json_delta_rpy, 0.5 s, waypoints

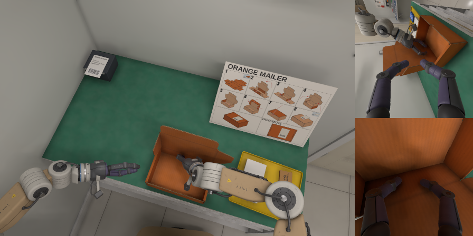R 501 -9 851, 47 24 -85, 22 90 37, 40, tips 0 -36 146, 0 21 143. L 410 173 996, 25 -91 -34, -10 33 -94, 23, tips 0 22 146, 0 -18 146. Base. Camera 214 6 1896, 41 4 -91, 10 -100 0

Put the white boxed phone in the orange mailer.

{"right": {"position": {"x": -46.2, "y": 7.9, "z": 45.3}, "rotation": {"roll": 0.0, "pitch": -0.1, "yaw": 0.0}, "grip": 0.71, "thumb": {"thumb_x": 0.0, "thumb_y": -18.2, "thumb_z": -0.9}, "index": {"index_x": 0.0, "index_y": 31.9, "index_z": 3.5}}, "left": {"position": {"x": -0.1, "y": 0.1, "z": 0.0}, "grip": 0.21, "thumb": {"thumb_x": 0.0, "thumb_y": -0.4, "thumb_z": -0.1}, "index": {"index_x": 0.0, "index_y": -3.0, "index_z": 0.7}}, "base": {"forward": 0.0, "left": 0.1, "turn_left": 0.0}}
